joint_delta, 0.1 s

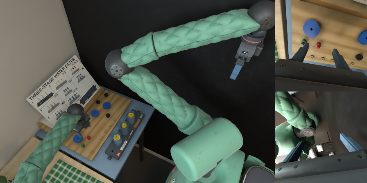R joints 124 -11 23 125 14 110 27, 103 -363 1523, 0 0 -100, 0 -100 0, 110. L joints 99 26 -103 103 -84 79 -102, 737 -20 971, 0 -1 -100, 6 -100 1, 71. Torso joints 650. Base. Camera 133 316 2059, 34 -54 -77, -86 -51 -2

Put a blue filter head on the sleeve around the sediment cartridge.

L486522492480486495460500 B500500500
